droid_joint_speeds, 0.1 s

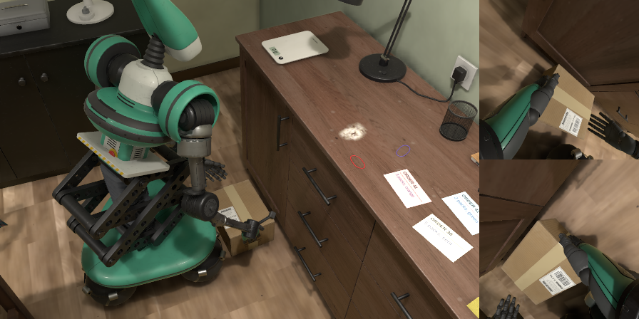R joints 3 19 0 64 88 -39 42, 332 -245 203, 37 88 -31, 13 -38 -92, 29, tips 55 104 74, 27 143 97, 4 153 102, -17 145 98, -40 123 85. L joints 18 8 -20 64 77 -41 10, 379 -10 250, -26 -92 -29, -75 1 66, 30, tips 55 -104 74, 26 -143 97, 5 -154 102, -18 -145 98, -40 -123 85. Torso joints 17. Camera -499 -1064 1764, 49 50 -71, 69 -72 -3

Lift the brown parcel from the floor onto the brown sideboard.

[0.00, 0.00, 0.00, 0.00, 0.00, 0.00, 0.00, 0.69, 0.000, 0.000, 0.000, 0.000, 0.000, 0.000, 0.000, 0.000, 0.000, 0.000, 0.000, 0.000, 0.000, 0.000, 0.000, 0.02, -0.03, -0.01, -0.03, -0.02, 0.02, 0.00, 0.69, 0.000, 0.000, 0.000, 0.000, 0.000, 0.000, 0.000, 0.000, 0.000, 0.000, 0.000, 0.000, 0.000, 0.000, 0.000, 0.000]
